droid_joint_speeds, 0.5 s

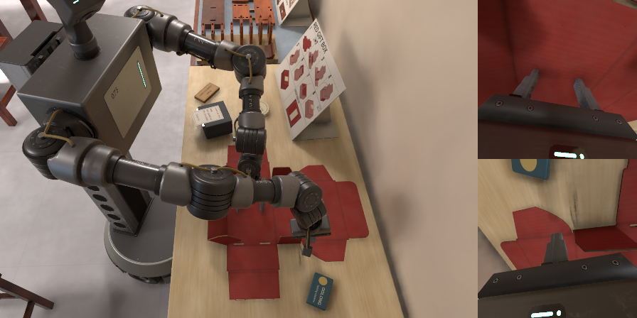R joints 89 5 -122 41 -55 17 30, 723 -172 44, 21 5 -98, -94 -26 -21, 0. L joints 87 -7 -113 77 -52 -1 101, 509 -97 17, 7 -25 -96, 96 26 0, 70. Torso joints 709. Base. Camera 595 -601 1028, -14 56 -82, 97 23 0

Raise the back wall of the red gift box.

[0.05, 0.17, 0.12, 0.36, -0.03, -0.21, 0.09, 1.00, 0.00, 0.00, 0.00, 0.00, 0.00, 0.00, 0.00, 0.37, 0.000, 0.000, 0.000, 0.000]
